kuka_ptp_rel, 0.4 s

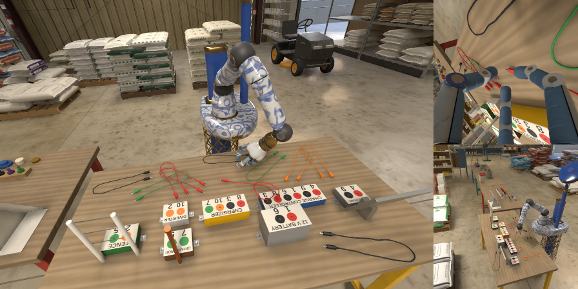R joints -4 48 20 104 -42 73 29, 418 6 99, -30 -59 -75, 84 21 -50, 29, tips 0 -22 147, 20 11 147, -19 11 146. Torso joints 581. Base. Camera 1083 -172 714, -80 9 -60, 15 99 -6

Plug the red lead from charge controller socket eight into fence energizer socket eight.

PTP_REL {A1 2.34, A2 8.75, A3 0.70, A4 -6.79, A5 -6.86, A6 8.15, A7 -29.31}
